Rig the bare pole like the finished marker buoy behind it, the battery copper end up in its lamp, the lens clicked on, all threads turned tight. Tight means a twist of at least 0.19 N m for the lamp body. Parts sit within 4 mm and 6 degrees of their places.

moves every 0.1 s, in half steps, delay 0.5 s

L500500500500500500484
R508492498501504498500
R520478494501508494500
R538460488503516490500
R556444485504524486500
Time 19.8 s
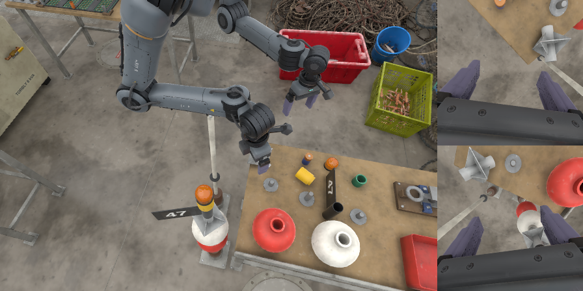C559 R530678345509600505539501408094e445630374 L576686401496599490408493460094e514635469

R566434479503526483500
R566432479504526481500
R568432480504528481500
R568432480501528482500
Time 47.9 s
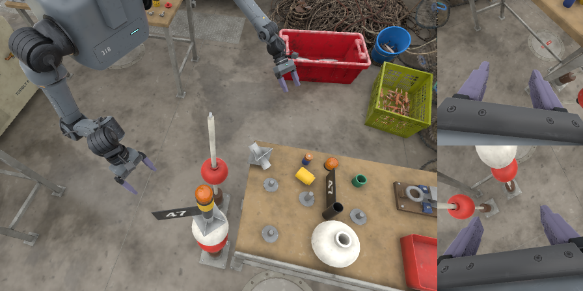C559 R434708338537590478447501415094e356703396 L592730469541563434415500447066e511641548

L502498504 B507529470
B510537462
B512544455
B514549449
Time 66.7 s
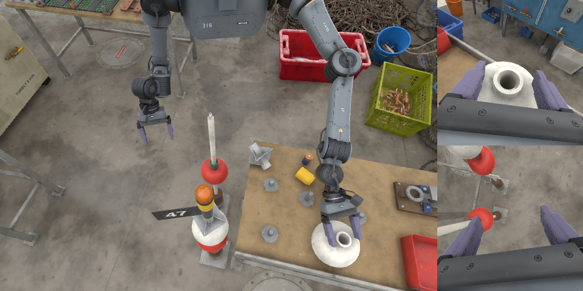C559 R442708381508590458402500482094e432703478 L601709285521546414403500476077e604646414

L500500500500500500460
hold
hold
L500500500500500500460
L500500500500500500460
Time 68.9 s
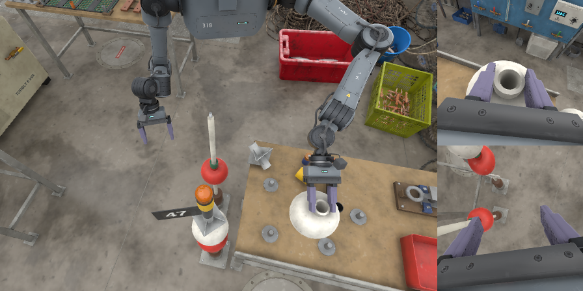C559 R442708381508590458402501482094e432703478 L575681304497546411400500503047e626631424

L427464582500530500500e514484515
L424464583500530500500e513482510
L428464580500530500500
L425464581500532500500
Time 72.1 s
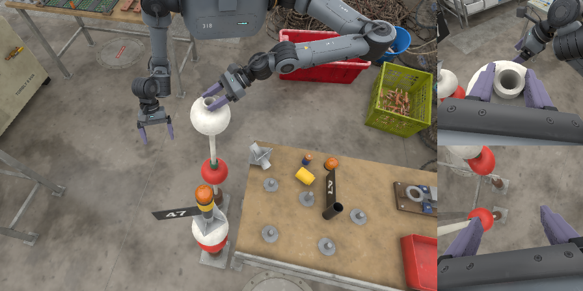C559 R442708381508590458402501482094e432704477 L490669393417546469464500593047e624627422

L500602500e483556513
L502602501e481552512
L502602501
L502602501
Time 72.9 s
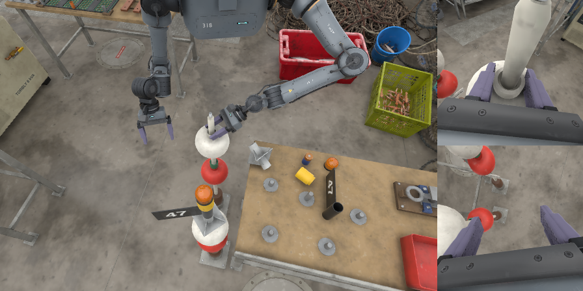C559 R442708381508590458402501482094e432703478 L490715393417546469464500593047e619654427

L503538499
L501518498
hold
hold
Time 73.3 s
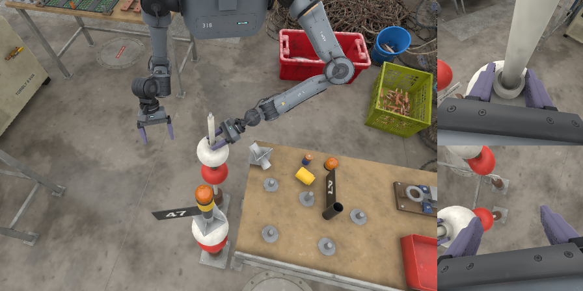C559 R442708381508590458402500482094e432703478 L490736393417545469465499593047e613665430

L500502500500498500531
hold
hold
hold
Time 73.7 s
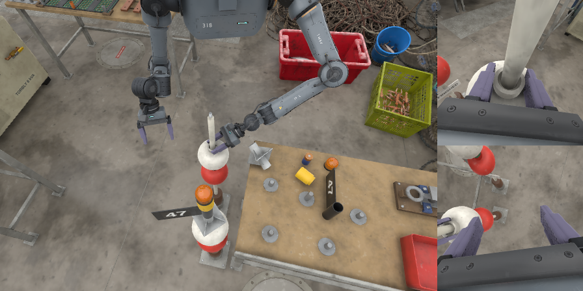C559 R442708381508590458402501482094e432703478 L490743393417546469465499593047e610669431

hold
hold
L511496504
L530492511
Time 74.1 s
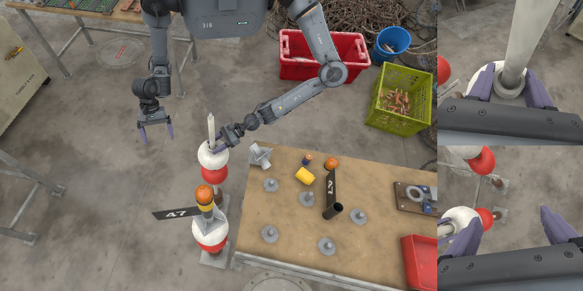C559 R442708381508590458402501482094e432703478 L490743393417546468464500593055e610670431

L554484523502504497500
L569474537502508492500e561452511
L556468546503516488476
L522470548505522484500
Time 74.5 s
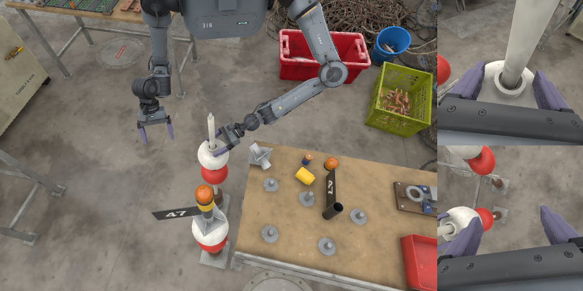C559 R442708381508590458402501482094e432703478 L491743393417545468464499593078e610670431

L499472548505526480500
L493472547505528477500
L497472547504530474500
L498474546503530476500
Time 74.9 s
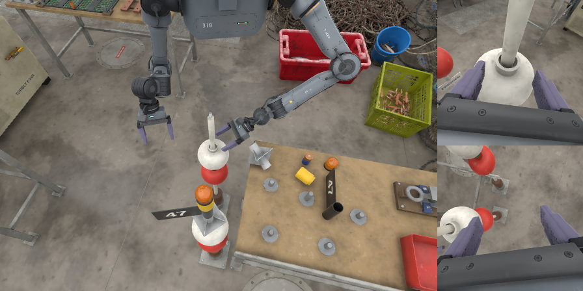C559 R442708381508590458402501482094e432703478 L503739399418549472468500595078e619664434

L501474540500528477500
L505476534498528476500
L515480521498528476500
L524482507498528476500
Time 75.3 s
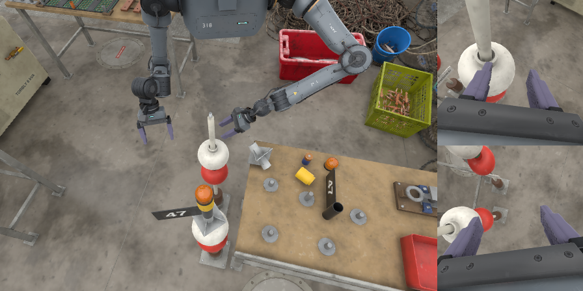C559 R442708381508590458402501482094e432703478 L503732410423562490487500599054e623653430

L533484492496528476500e473438467
L544488477496528476500
L552492464495528478500
L557496455493528477500
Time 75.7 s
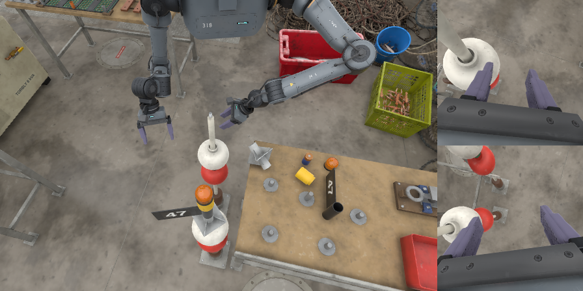C559 R442708381508590458402501482094e432703478 L504727418435576505508500600054e618643421

L559496452490526478500
L556494450489526479500
L552494452489528479500
L545492457487528478500
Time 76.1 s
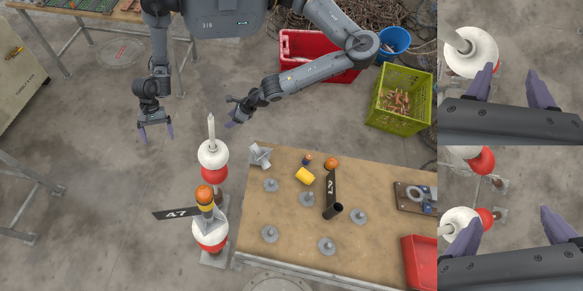C559 R442708381508590458402501482094e432703478 L513724415452586515529500596054e613630415

L533490464486528480500
L521490468485526482500
L515492467485526482500
L514498462483528482500
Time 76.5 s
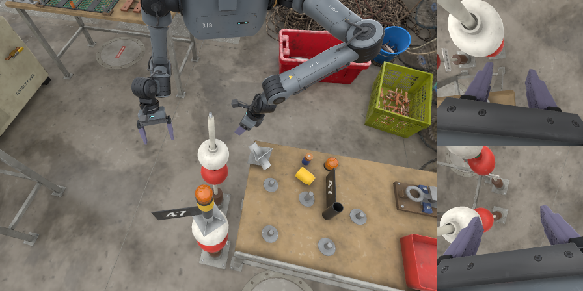C559 R442708381508590458402501482094e432703478 L526722405470594516548500588054e609620412

L512504461483524485500
L511506470488518488500
L508504479492512493500
hold
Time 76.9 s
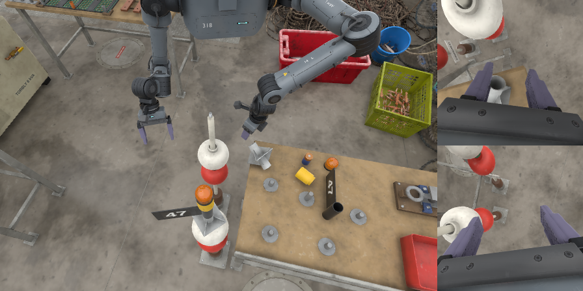C559 R442708381508590458402501482094e432703478 L533720397487598511565500576054e602612409

L498500499
hold
hold
hold
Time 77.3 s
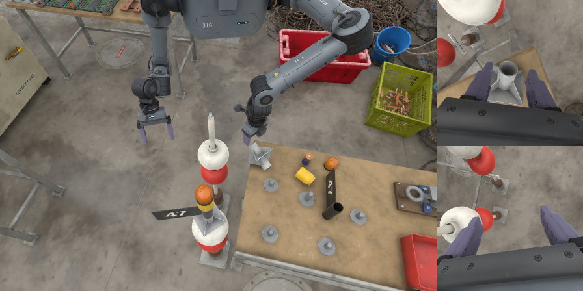C559 R442708381508590458402501482094e432703478 L536721390498600502577500564054e594608406

L502512501
L502526501
L500538500
L500544500
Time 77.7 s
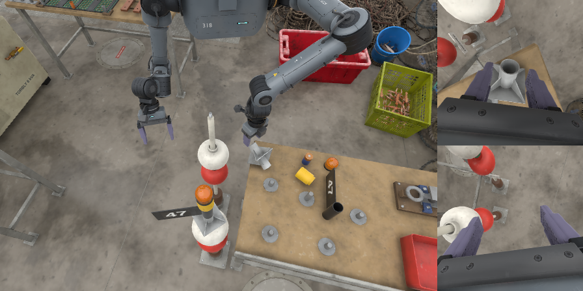C559 R442708381508590458402501482094e432703478 L536721389499600502578500563054e593608406

L502540501
L500528500
L500514500
hold
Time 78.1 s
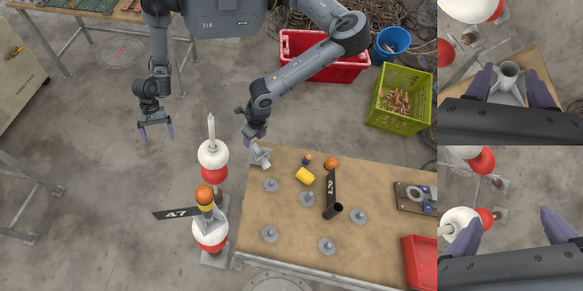C559 R442708381508590458402501482094e432703478 L536725389499600502578500563054e593610406

hold
L500500500500500500460
L500500500500500500460
L500500500500500500460
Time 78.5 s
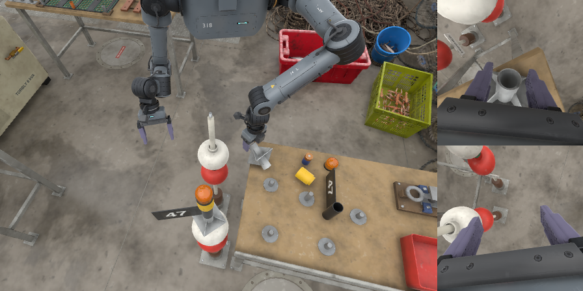C559 R442708381508590458402501482094e432703478 L536732389499600502578500563054e592616405

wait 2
L500500500500500500460
L500500500500500500490
L500500500500500500490
L500496500500500500490
L500478500
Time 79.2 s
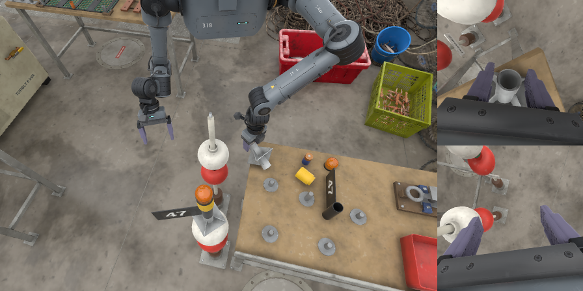C559 R442708381508590458402501482094e432703478 L536733389499600502578500563043e592616405

L498452499500498500500e507462504
L494428499502494504500e515448509
L486414501506488506500
L478426505511480509500
L470442507515474514500
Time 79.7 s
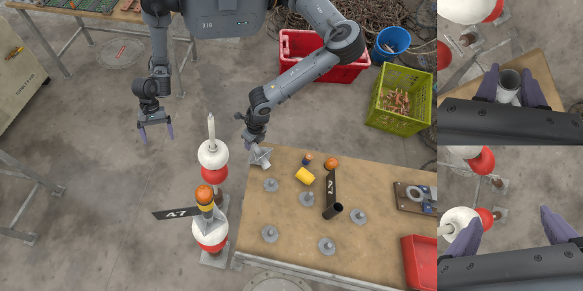C559 R442708381508590458402501482094e432703478 L536732390499600502578500563036e592616405

L469452509516472517500
L468450506513472517500
L468450506513472517500
L469452505513472517500
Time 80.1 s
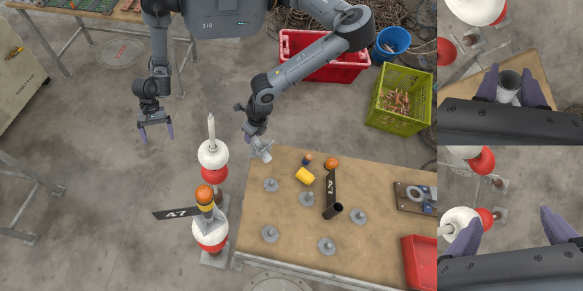C559 R442708381508590458402501482094e432704478 L534716390495600505573500568036e595606407

L473452502512470519500
L474450501509470520500
L480450498509472520500
L483450494508472521500
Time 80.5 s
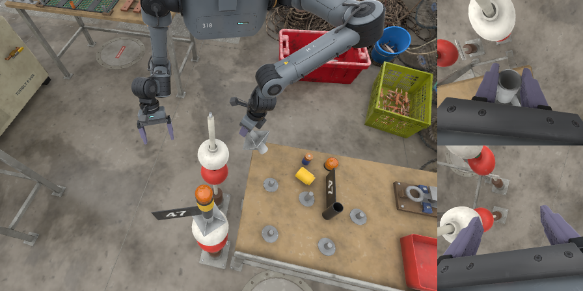C559 R442708381508590458402501482094e432704478 L527705391480597513557500582036e601605409

L487450490505472522500
L493452489504472521500
L496452488504472521500
L494450487504472521500
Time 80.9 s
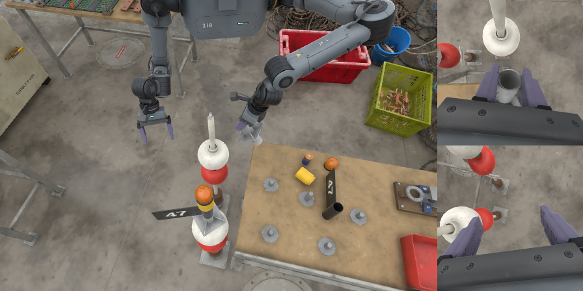C559 R442708381508590458402501482094e432704478 L521694392463592515537500593036e609606413

L488450488503470523500
L484450492501470522500e536506529
L477448495499472521500
L469446498498472522500
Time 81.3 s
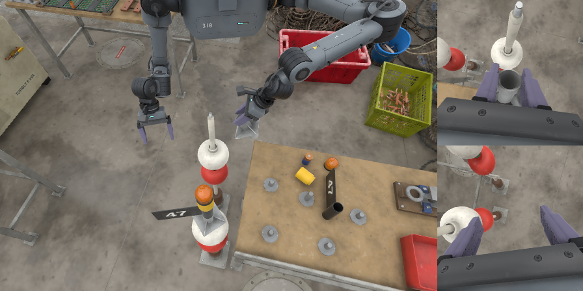C559 R442708381508590458402501482094e432704478 L518684390446584508515500599036e619608419

L462448505497472524500
L454446510495472523500
L448446513494472522500
L443446513494472522500
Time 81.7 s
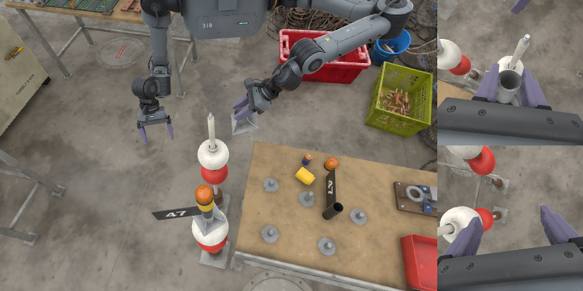C559 R442708381508590458402501482094e432703478 L515672388432573495493500600036e628611426

L442446514493470519500
L444448515491472518500e460484466
L455456513492478516500e460486469
L470468507494484513500e468490476
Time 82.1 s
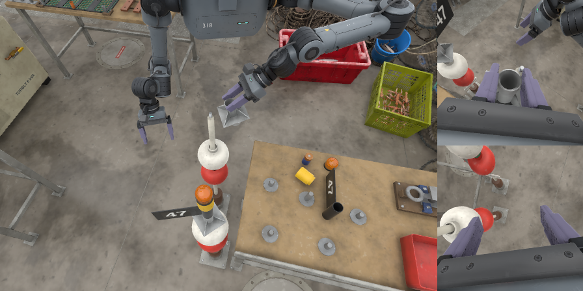C559 R442708381508590458402501482094e432703478 L506661389424561477471500596036e631613428

L485482502e480494486
L495494501499498502500e493496496
hold
hold
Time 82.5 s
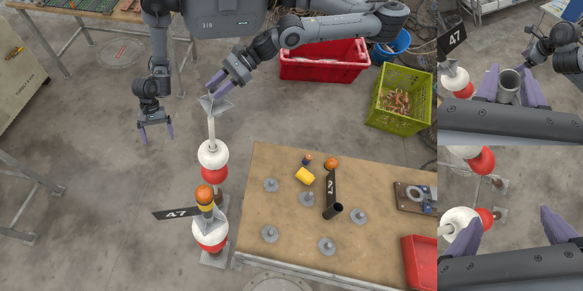C559 R442708381508590458402500482094e432703478 L494649391423547457452500588036e624612423

L501518498499502497500
L501536498
L500552500501502498500
L502566501
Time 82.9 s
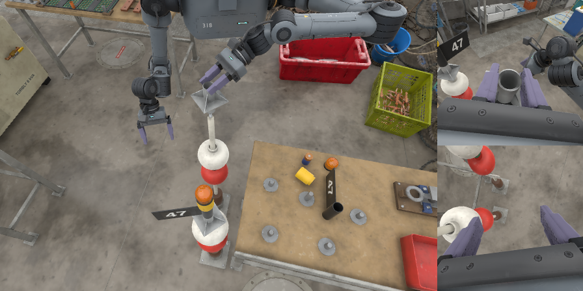C559 R442708381508590458402501482094e432703478 L491646392423543452447499585036e620610419

L502578501
L500586500e503566507
L500594500
L502598501
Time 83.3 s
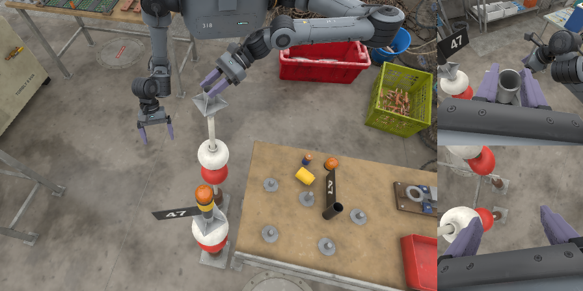C559 R442708381508590458402501482094e432703478 L491651392424544453448500585036e620613419

L502602501
L502602501
L500600500e491560515
L500598500e487552513
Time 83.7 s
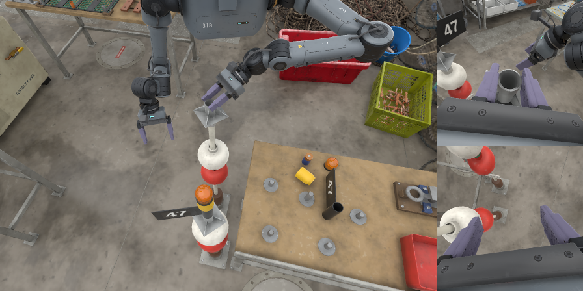C559 R442708381508590458402501482094e432703478 L491669392424544453448500585036e621627420

L502586501
L502570501
L500552500
L500536500
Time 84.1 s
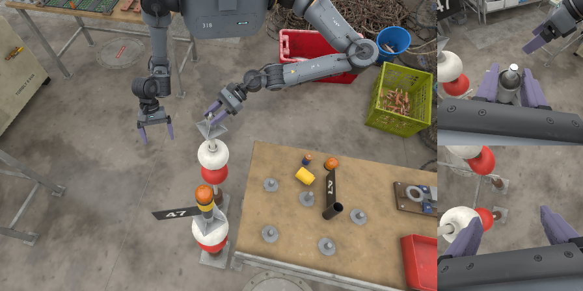C559 R442708381508590458402501482094e432703478 L491692392424545453448500585036e621644424

L501516498
hold
hold
L500502500500500500532
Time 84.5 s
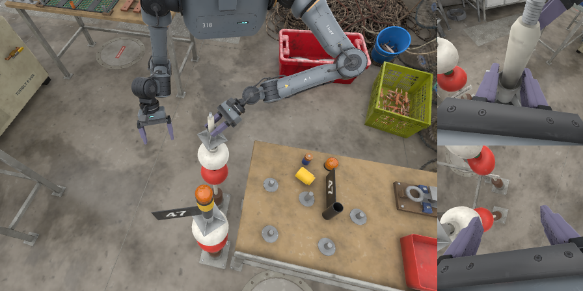C559 R442708381508590458402501482094e432703478 L491710392423544453448500585036e618655427

hold
hold
hold
hold
hold
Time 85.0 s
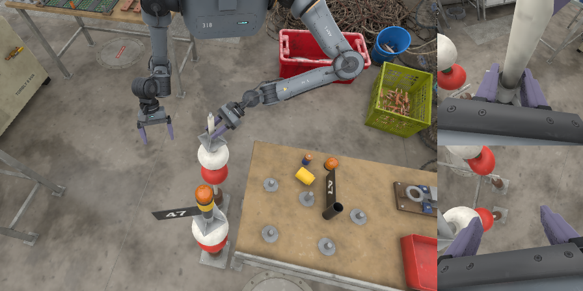C559 R442708381508590458402501482094e432703478 L491713392423544454448500585036e617657427

L503498502
L521494512
L543488521
L573484518501500498500
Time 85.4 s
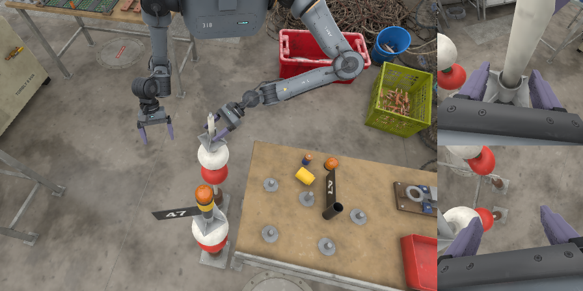C559 R442708381508590458402501482094e432703478 L491713392423544454448500585068e617657427

L591484504502498497500e570454542
L590492470503496495500e559444531
L582500437504496493500e540448519
L575504422505496491500
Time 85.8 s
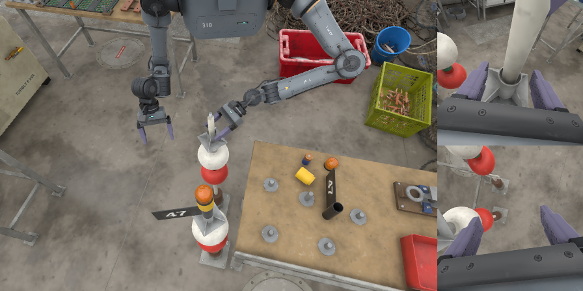C559 R442708381508590458402500482094e432703478 L494712394423544454448500585068e619657429

L576504420505496491500
L580504422505496491500
L580504422505496491500
L578504421505494491500
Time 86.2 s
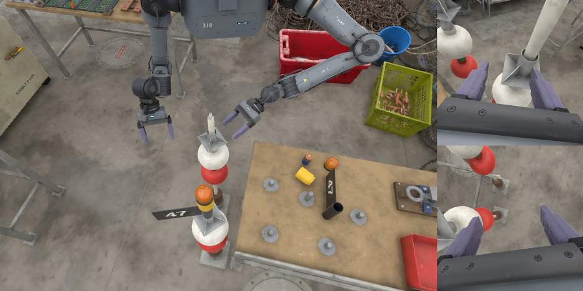C559 R442708381508590458402501482094e432703478 L513710391426548453446500584068e632647437

L577502423505494491500
L580502425505494491500
L583504429505494491500e500476493
L588502436506494490500
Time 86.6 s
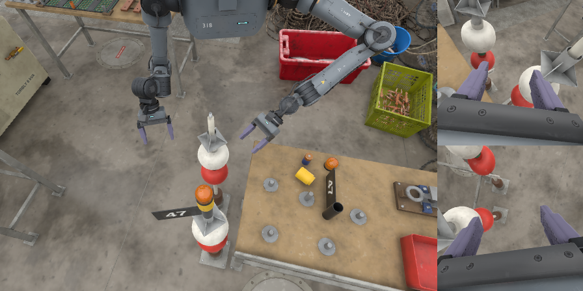C559 R442708381508590458402501482094e432703478 L530711374430554453444500583068e637639440

L594500445510492487500
L601498453511492486500
L603496457511492486500
L599498452511490486500
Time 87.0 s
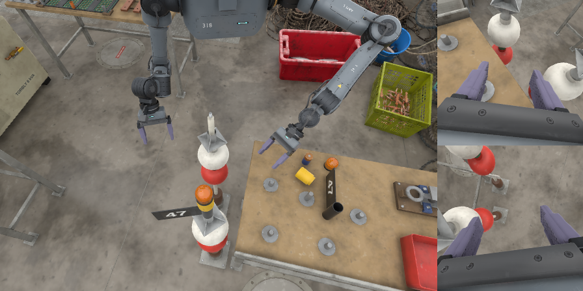C559 R442708381508590458402501482094e432703478 L548711358436560452440500580068e639634440

L593502442511490486500
L587504433511492486500
L583504429510492487500
L581506427510492487500
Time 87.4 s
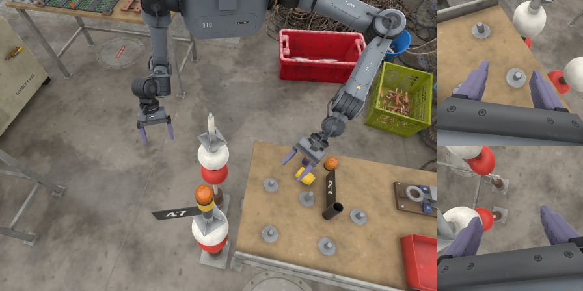C559 R442708381508590458402501482094e432703478 L570711347444569454436500577068e639629439

L578510428512492488500
L562508439508492491500
L546506455505494491500
L527504479
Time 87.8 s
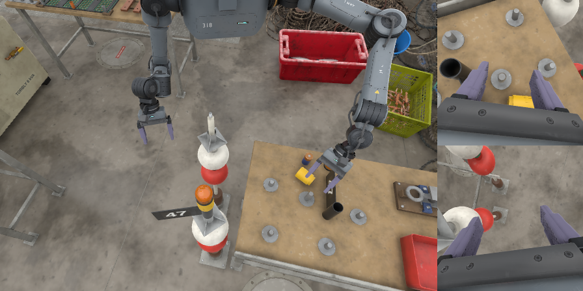C559 R442708381508590458402501482094e432703478 L591712334455578457431500572068e636626434

hold
hold
hold
L491516492
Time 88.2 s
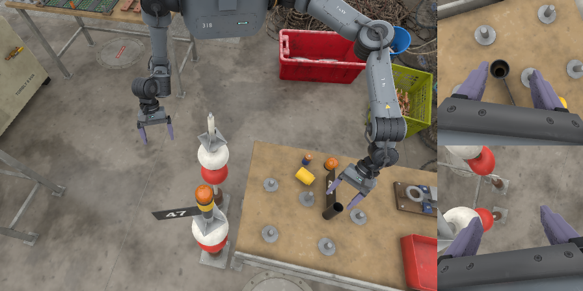C559 R442708381508590458402500482094e432703478 L606713320462584460427500569068e623626421

L486532485
L483540485
L489536491
L496522495
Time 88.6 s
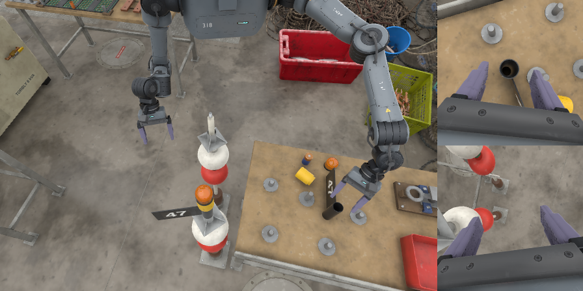C559 R442708381508590458402501482094e432703478 L609713319464585461427500568068e618627418

hold
hold
hold
L500500500500500500460
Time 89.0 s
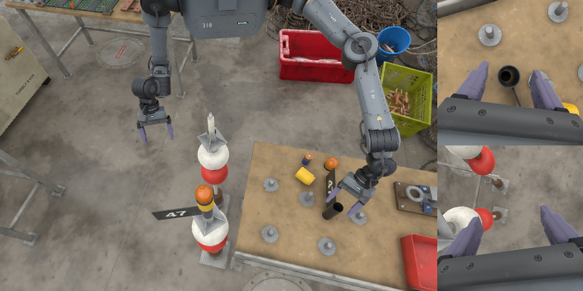C559 R442708381508590458402500482094e432703478 L606720316464585461427500568068e613632415

L500500500500500500460
L500500500500500500460
hold
L500500500500500500460
L500500500500500500460
L500500500500500500490
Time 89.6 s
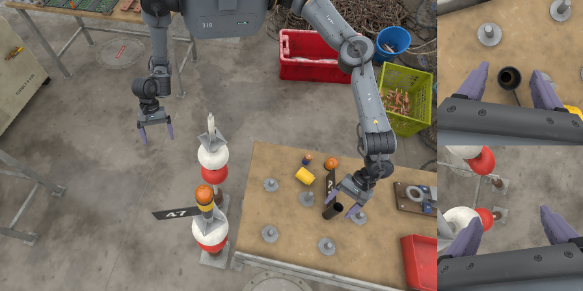C559 R442708381508590458402501482094e432703478 L606722315464585461427500568068e611634414

L500500500500500500490
L500496500500500500490
L500476500
L498450499500498500500
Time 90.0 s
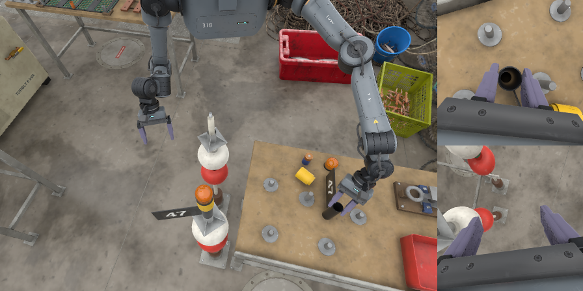C559 R442708381508590458402501482094e432703478 L606722315464585461427500568037e611634414

L497420498500492500500
L488404500502484501500
L478406501502474501500
L468420502500468500500e534446525
L460432504500464500500e525458520
